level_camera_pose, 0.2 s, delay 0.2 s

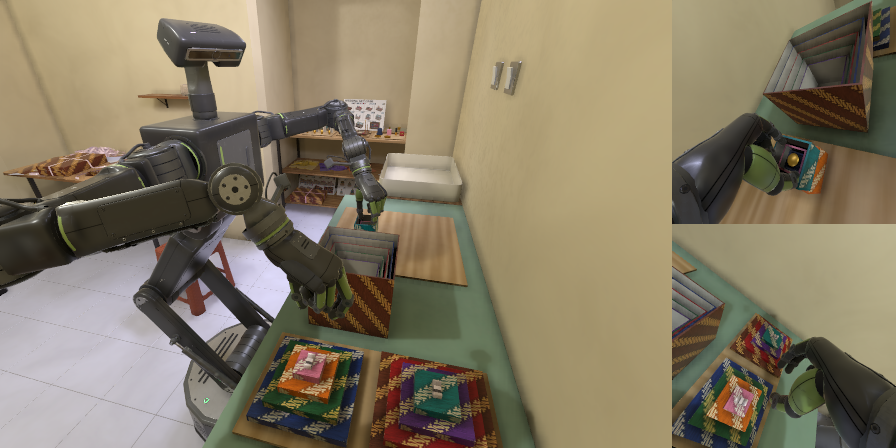R -28 344 366, -1 100 0, 97 1 -25, 38, tips 15 20 124, 24 74 126, 6 73 125, -10 40 66, -22 39 60. L 97 427 830, 0 100 0, -51 0 86, 29, tips 15 -16 125, 15 -77 125, 7 -44 74, -10 -40 66, -21 -38 55. Base. Camera 581, 0 47 88, 100 0 0
R493586341499600500597501475038t500500500i500500500m500500500r500500500l500500500 L524607458500600500449500586029t500500500i500500500m500500500r500500500l500500500 B500500500

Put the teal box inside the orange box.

Rr500501500l501500500 L530609457500600499449501586042t499508500i500491500m500500499
